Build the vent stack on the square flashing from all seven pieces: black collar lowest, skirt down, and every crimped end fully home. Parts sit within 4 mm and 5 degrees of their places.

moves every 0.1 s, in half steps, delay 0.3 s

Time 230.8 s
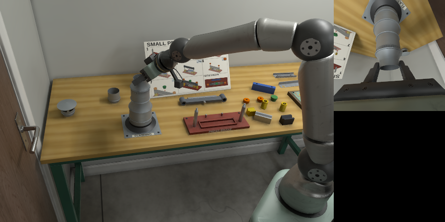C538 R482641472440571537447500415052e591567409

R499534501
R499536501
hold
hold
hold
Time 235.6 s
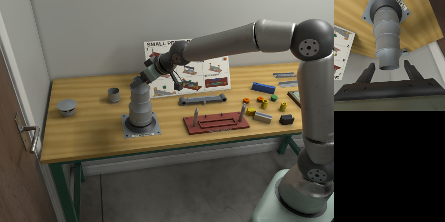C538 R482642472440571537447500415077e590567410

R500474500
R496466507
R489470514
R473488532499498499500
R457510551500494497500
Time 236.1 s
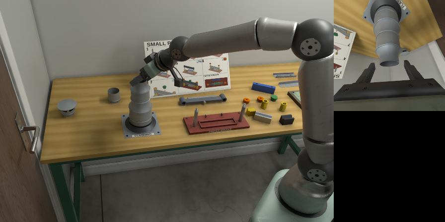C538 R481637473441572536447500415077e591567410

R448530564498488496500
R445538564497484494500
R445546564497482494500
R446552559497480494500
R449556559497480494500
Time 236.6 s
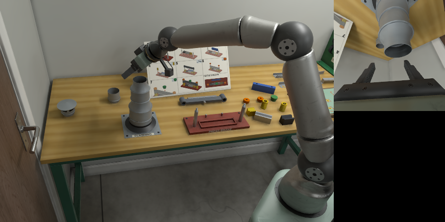C538 R470641487441575530455500411077e580576423

R451558558497480494500
R452562554498480496500
R453568552498480496500
R460572545498482496500
R468572533500486497500
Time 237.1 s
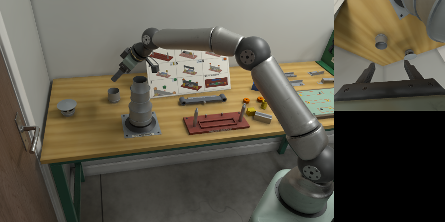C538 R456656503441579516473500404077e566598444

R481558520501492499500
R489544509500496500500
R496522504501498501500
hold
R500498500500500500500
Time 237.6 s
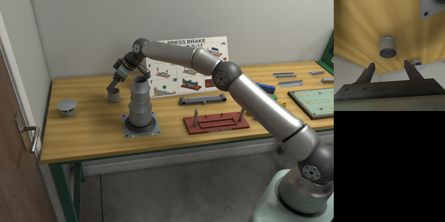C538 R448674511442581509484499401077e556622453

hold
hold
hold
hold
hold
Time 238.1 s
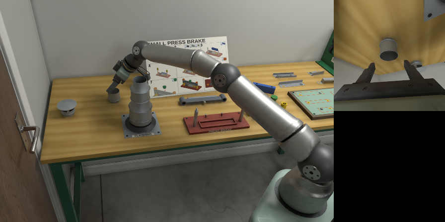C538 R448675511442581509484500401077e556623453

hold
hold
hold
hold
hold
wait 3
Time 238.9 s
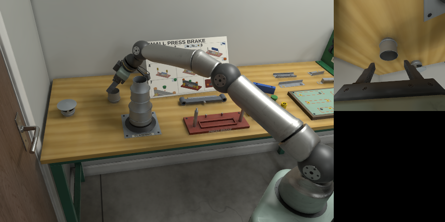C538 R448675511442581509484500401077e556622453

R499514499
R499530499
R499546499
R500550500
R500542500
R500528500
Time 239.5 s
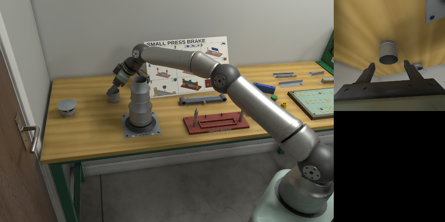C538 R448681511442581509484500401077e556624454

R500514500
hold
hold
hold
hold
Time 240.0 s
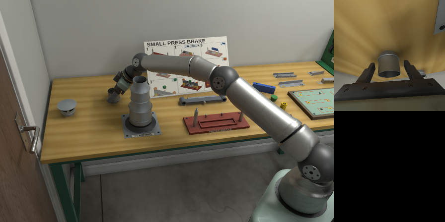C538 R448688511442581509484500401077e555626455

hold
hold
hold
hold
hold
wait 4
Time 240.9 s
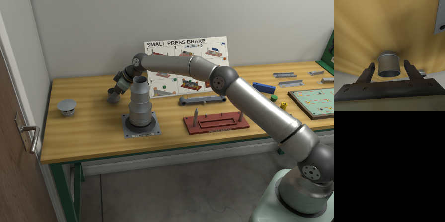C538 R448687511442581509484500401077e555626455

hold
hold
hold
hold
hold
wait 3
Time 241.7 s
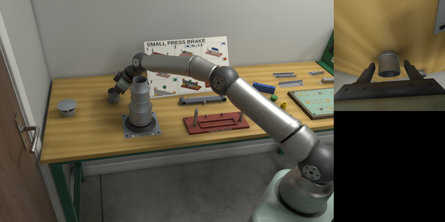C538 R448687511442581509484500401077e555626455

hold
hold
hold
hold
hold
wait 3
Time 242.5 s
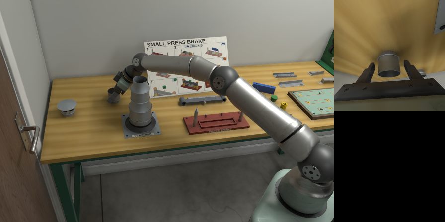C538 R448687511442581509484500401077e555626455

R500500500500500500460
R500500500500500500460
R500500500500500500460
R500500500500500500490
R500500500500500500490
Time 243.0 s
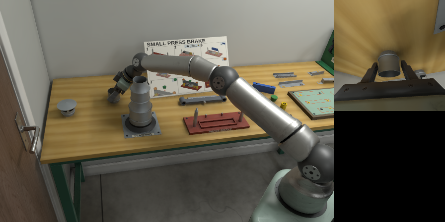C538 R448687511442581509484500401052e555626455

R500500500500500500490
hold
R500488500
R500472500
R506446494
R512424487
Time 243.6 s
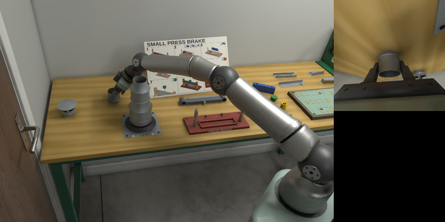C538 R448687511442581509484500401052e555626454

R521408481500504500500
R525406477500506500500
R529406470500506500500
R533408465500508500500
R536410462499510499500
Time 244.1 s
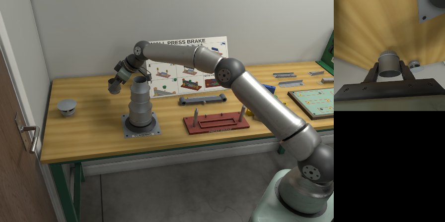C538 R451668508442581510482500402052e561610450

R537414458499512499500
R541420454500514500500
R545422449500514500500
R548430444500514500500
R551440438500516497500
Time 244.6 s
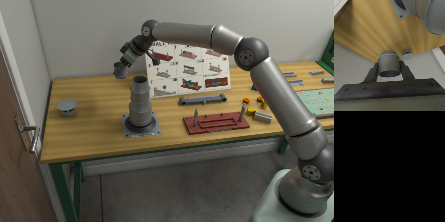C538 R461644497443581516473500404052e572588438

R555456434500514497500
R556476432500512500500
R547496442500510500500
R529512461499506499500
R514516480
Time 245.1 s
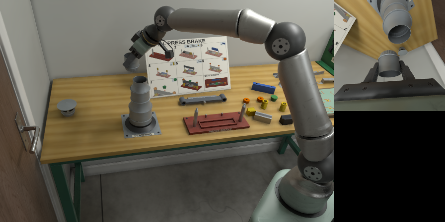C538 R475628480446581524460500408052e587571419

R505508491
R500502497500500500500
hold
hold
hold
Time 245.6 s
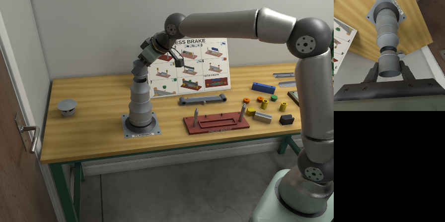C538 R481629472447581525456500410052e591568415

hold
hold
hold
hold
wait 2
R499508501
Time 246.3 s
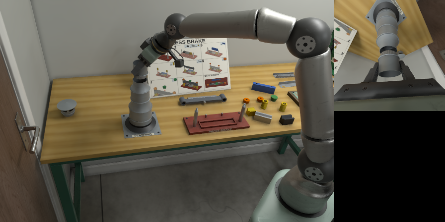C538 R481630472447581526456500410052e591568415

R499516501
R499518501
R500516500
R500520500
R500524500
R500534500
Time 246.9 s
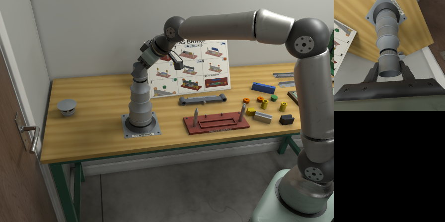C538 R481633473447581526456500410052e590569415

R499542501
R499548501
R499552501
R499554501
R499550501
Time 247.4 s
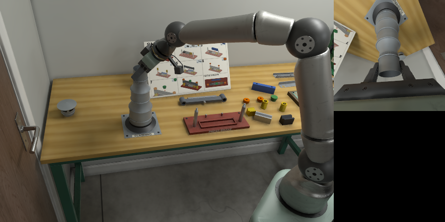C538 R481635473445579527456500410052e590568415

R499548501
hold
hold
hold
hold
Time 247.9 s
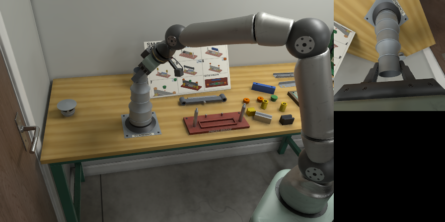C538 R481637473445579527456500410052e590569415

hold
hold
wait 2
R499524501
R499506501
R499502501
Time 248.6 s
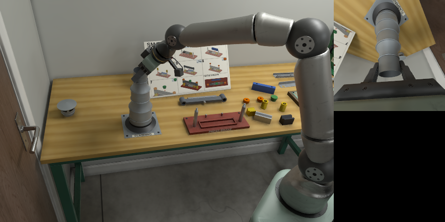C538 R481637473445579527456500410052e590569415

hold
R500500500
hold
hold
hold
hold
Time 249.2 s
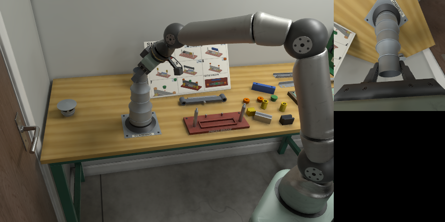C538 R481637473447581526456500410052e589569416

hold
hold
hold
hold
hold
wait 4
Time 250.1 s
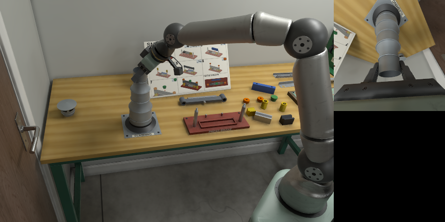C538 R481637473447581526456500410052e589569416

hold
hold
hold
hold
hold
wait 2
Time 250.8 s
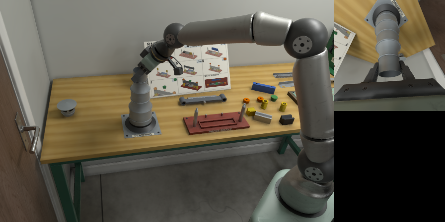C538 R481637473447581526456500410052e589569416

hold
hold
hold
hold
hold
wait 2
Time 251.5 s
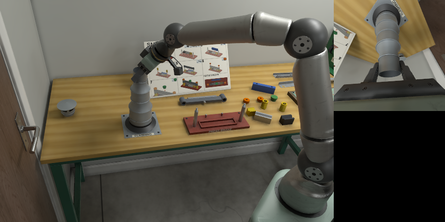C538 R481637473447581526456500410052e589569416

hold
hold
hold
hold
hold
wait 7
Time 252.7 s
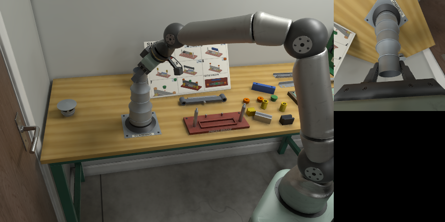C538 R481637473447581526456500410052e589569416

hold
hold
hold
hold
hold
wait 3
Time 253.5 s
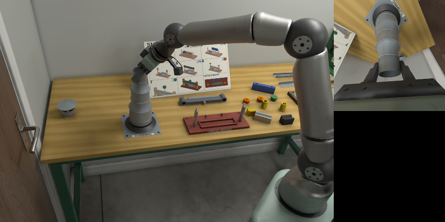C538 R481637473447581526456500410052e589569416

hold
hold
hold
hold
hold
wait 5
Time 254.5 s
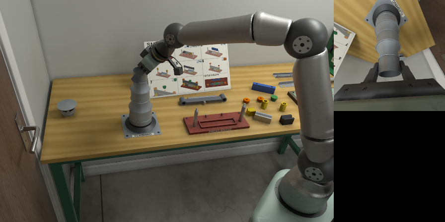C538 R481637473447581526456500410052e589569416

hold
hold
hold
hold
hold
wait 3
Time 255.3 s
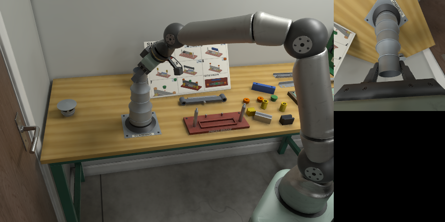C538 R481637473447581526456500410052e589569416

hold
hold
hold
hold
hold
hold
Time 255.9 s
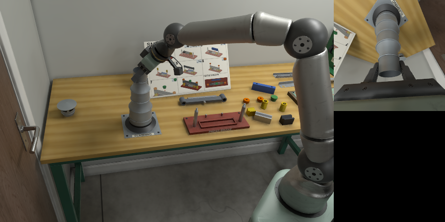C538 R481637473447581526456500410052e589569416

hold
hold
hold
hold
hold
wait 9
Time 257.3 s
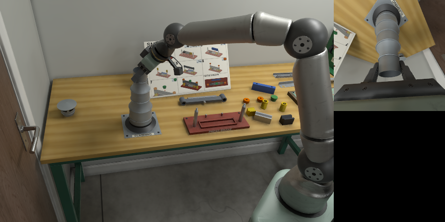C538 R481637473447581526456500410052e589569416

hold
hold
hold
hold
R500500500500500500540
R500500500500500500540
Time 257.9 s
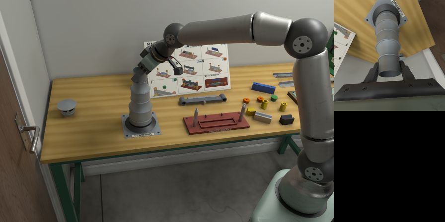C538 R481637473447581526456500410052e589569416

R500500500500500500540
R500500500500500500522
hold
hold
hold
hold
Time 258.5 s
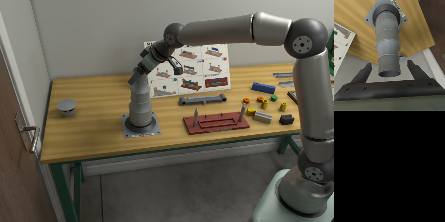C538 R481637473447581526456500410105e589569416

R499492501
R499476501
R500462500
R499452499
R490456499
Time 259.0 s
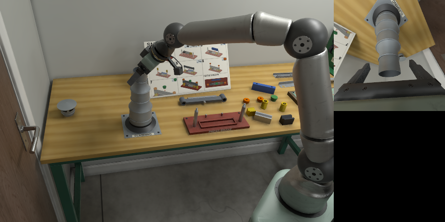C538 R481636473447581526456500410105e589569416

R469472501
R443494501501502501500
R419512503503504503500
R408524507502506504500
R405536509503508506500
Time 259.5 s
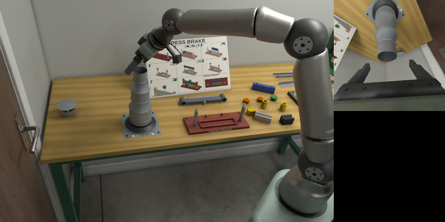C538 R476626473447581526456500410105e585571416

R408542509506508508500
R410546511506508511500
R413548514506508514500
R414552515510508515500
R417556515512508517500
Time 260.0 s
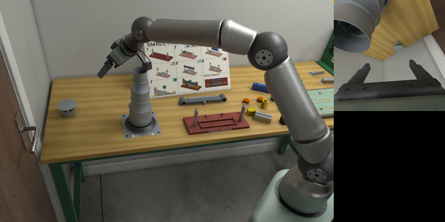C538 R451634475445577532450500413105e564585420

R418558516512506520500
R421560519513504521500
R424562519515504519500
R427564519515504519500
R431566520513502521500
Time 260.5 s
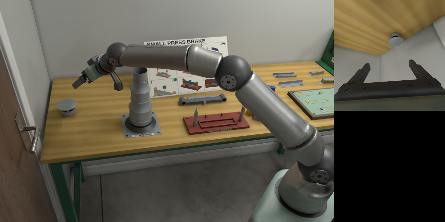C538 R427650479437565542444500417105e546605420

R441562518510500518500
R455552515509500514500
R469538512507502510500
R478532509506500506500
R486524506503500503500
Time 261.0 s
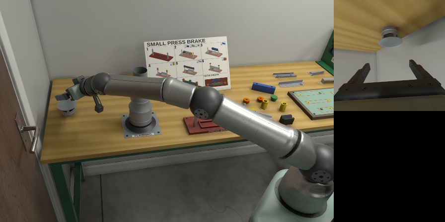C538 R409667484428549550443500418105e534632420

R494512503
hold
hold
hold
hold
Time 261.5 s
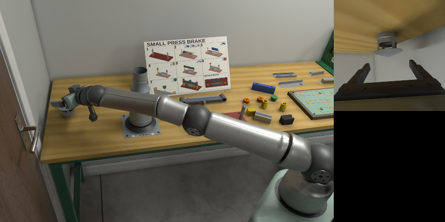C538 R405674485427545552442500418105e532644423

hold
hold
hold
hold
hold
